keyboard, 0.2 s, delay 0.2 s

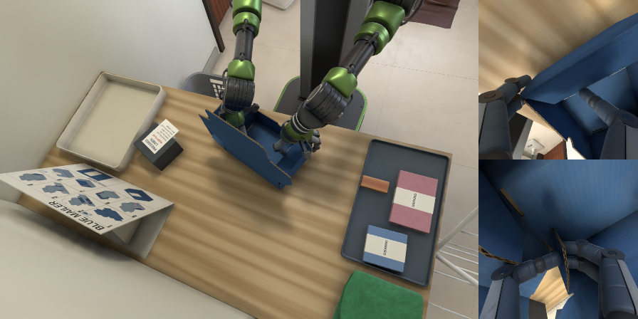R -172 853 440, -8 92 -39, 46 -31 -83, 0, tips 0 -3 123, 12 9 131, -12 10 129. L 23 825 380, 0 100 0, -98 0 -19, 69, tips 0 41 142, 12 -49 148, -12 -42 141. Base. Camera 884, -17 90 39, 98 19 0

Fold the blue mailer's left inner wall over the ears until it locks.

L> x25 thumb 0 -3 -2 index 0 6 -2 middle 0 1 0
